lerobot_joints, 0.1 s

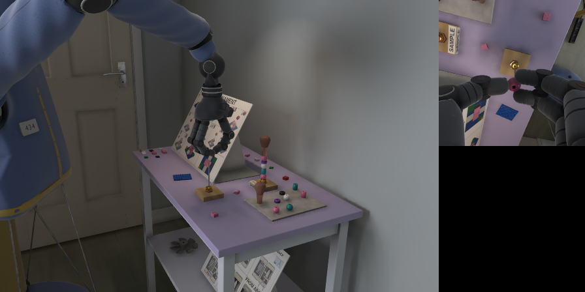R joints 125 20 -113 107 -71 28 -48, 707 -13 143, 1 0 -100, -73 -68 0, 6, tips 0 -15 158, 15 13 160, -15 13 160. Torso joints 455. Base. Camera 821 -1088 508, -8 95 -30, 100 9 0
{"j1.pos": 124.9, "j2.pos": 20.2, "j3.pos": -113.1, "j4.pos": 106.7, "j5.pos": -71.3, "j6.pos": 27.7, "j7.pos": -48.3, "grip.pos": 4, "thumb_x.pos": 0.0, "thumb_y.pos": -15.4, "thumb_z.pos": 158.5, "index_x.pos": 15.2, "index_y.pos": 12.9, "index_z.pos": 159.8, "middle_x.pos": -15.2, "middle_y.pos": 12.9, "middle_z.pos": 160.0, "t1.pos": 455.3, "forward.pos": 0.0, "left.pos": 0.0, "turn_left.pos": 0.0}

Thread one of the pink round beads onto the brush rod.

{"j1.pos": 124.9, "j2.pos": 20.3, "j3.pos": -112.6, "j4.pos": 107.5, "j5.pos": -71.3, "j6.pos": 28.2, "j7.pos": -48.1, "grip.pos": 0, "thumb_x.pos": 0.0, "thumb_y.pos": -12.0, "thumb_z.pos": 157.2, "index_x.pos": 15.2, "index_y.pos": 9.2, "index_z.pos": 157.9, "middle_x.pos": -15.2, "middle_y.pos": 9.3, "middle_z.pos": 158.2, "t1.pos": 455.3, "forward.pos": 0.0, "left.pos": 0.0, "turn_left.pos": 0.0}
